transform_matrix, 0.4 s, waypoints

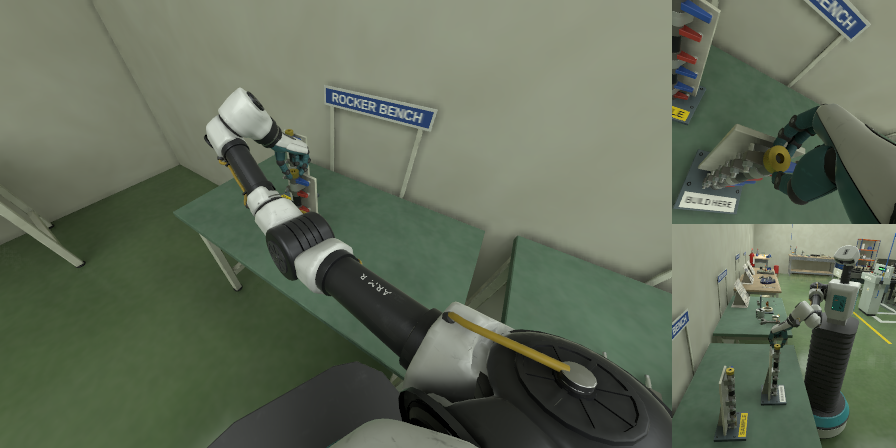R 649 -186 331, 0 0 -100, 26 -97 0, 21, tips 10 30 123, 24 67 125, 6 64 125, -10 43 56, -22 42 51. Base. Head -26 44. Camera 86 -39 702, 62 -32 -72, -44 -90 2
matrix: 0.967 0.257 -0.003 0.649 0.257 -0.967 -0.004 -0.186 -0.004 0.003 -1.000 0.331; gripper: 0.021; thumb: 0.010 0.030 0.123; index: 0.024 0.067 0.125; middle: 0.006 0.064 0.125; ring: -0.010 0.043 0.056; little: -0.022 0.042 0.051
base: 0.000 0.000 0.000
head: -0.459 0.762

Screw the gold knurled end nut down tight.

matrix: 0.981 0.194 0.005 0.650 0.194 -0.981 -0.004 -0.185 0.004 0.004 -1.000 0.333; gripper: 0.005; thumb: 0.028 0.061 0.110; index: 0.021 0.050 0.120; middle: 0.005 0.051 0.119; ring: -0.011 0.043 0.056; little: -0.021 0.041 0.052
head: -0.457 0.762
